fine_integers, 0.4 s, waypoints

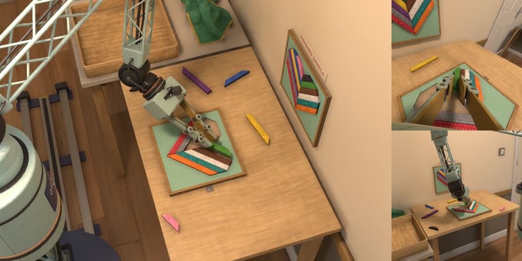R 655 110 874, 54 -55 -63, -72 -70 0, 19. Camera 363 -850 2343, 15 56 -82, 95 -30 -3
65516,10989,87353,23700,-10017,11226,1942

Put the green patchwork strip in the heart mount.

65685,10659,85661,23580,-10071,11281,0
